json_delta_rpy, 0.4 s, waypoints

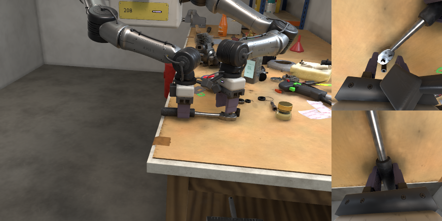R 490 207 18, 0 0 -100, 100 8 0, 30. L 482 343 47, 0 0 -100, -83 -55 0, 40. Camera 1399 242 446, -90 -9 -42, -12 99 3

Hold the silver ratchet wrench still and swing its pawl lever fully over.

{"right": {"position": {"x": 0.0, "y": 0.1, "z": 0.0}, "rotation": {"roll": 0.0, "pitch": -0.1, "yaw": -0.1}, "grip": 0.01}, "left": {"position": {"x": 1.4, "y": 0.3, "z": -14.9}, "rotation": {"roll": 0.0, "pitch": 0.0, "yaw": -0.3}}}
